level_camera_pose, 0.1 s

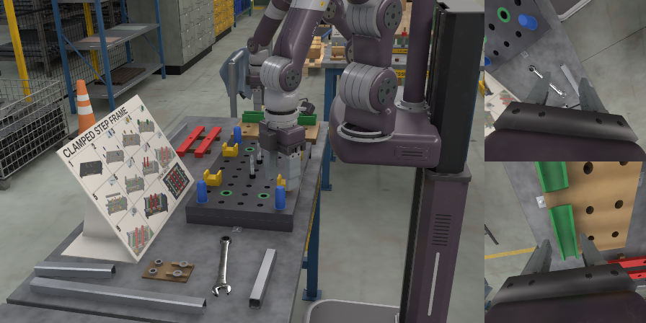R 45 578 1823, 0 100 0, -23 0 -97, 55. L 68 471 971, 0 100 1, 59 0 -81, 55. Base. Camera 643, -1 40 91, 100 3 0
R511644706500600500477500403055 L517618493500600501559500419055 B500500500

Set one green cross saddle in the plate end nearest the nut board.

R511648705500600500478500402055
